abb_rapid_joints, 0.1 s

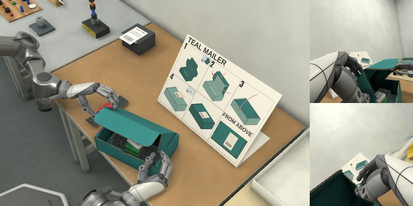R joints -12 28 -6 121 31 -3 72, 560 -305 125, 62 78 -1, 75 -59 30, 13, tips 17 38 134, 25 69 135, 7 66 135, -11 61 130. L joints 42 37 -78 129 -31 -58 110, 490 -79 153, 36 -68 -63, -80 13 -59, 53, tips 13 -16 134, 25 -86 136, 7 -85 136, -11 -86 131. Torso joints 666. Base. Camera 257 -841 1047, 33 59 -74, 87 -49 0
T_ROB_R: MoveAbsJ [-12.3,28.4,-6.0,120.9,30.9,-3.3,72.0], vmax, fine, tool0;
T_ROB_R: g_MoveTo 12.8;
T_ROB_R: Set_thumb [16.5,38.3,134.0];
T_ROB_R: Set_index [25.0,69.0,134.6];
T_ROB_R: Set_middle [6.7,65.7,134.8];
T_ROB_R: Set_ring [-11.4,61.3,130.0];
T_ROB_L: MoveAbsJ [41.6,37.2,-78.5,129.2,-30.9,-57.9,110.5], vmax, fine, tool0;
T_ROB_L: g_MoveTo 53.4;
T_ROB_L: Set_thumb [12.8,-15.8,134.2];
T_ROB_L: Set_index [25.0,-85.5,135.8];
T_ROB_L: Set_middle [6.7,-85.2,135.7];
T_ROB_L: Set_ring [-10.9,-85.9,131.4];
Set_torso [665.6];
Set_base [0.0,0.0,0.0];

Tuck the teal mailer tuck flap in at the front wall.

T_ROB_R: MoveAbsJ [-9.8,46.1,-13.0,116.6,37.9,9.0,75.3], vmax, fine, tool0;
T_ROB_R: g_MoveTo 34.7;
T_ROB_R: Set_thumb [14.5,25.3,134.0];
T_ROB_R: Set_index [25.0,80.0,135.6];
T_ROB_R: Set_middle [6.7,76.7,134.8];
T_ROB_R: Set_ring [-11.4,76.3,131.0];
T_ROB_L: MoveAbsJ [41.6,37.2,-78.4,129.1,-30.8,-57.8,110.5], vmax, fine, tool0;
T_ROB_L: g_MoveTo 53.1;
T_ROB_L: Set_thumb [13.1,-15.8,134.3];
T_ROB_L: Set_index [24.3,-85.9,134.9];
T_ROB_L: Set_middle [6.6,-84.6,135.7];
T_ROB_L: Set_ring [-11.0,-86.4,131.3];
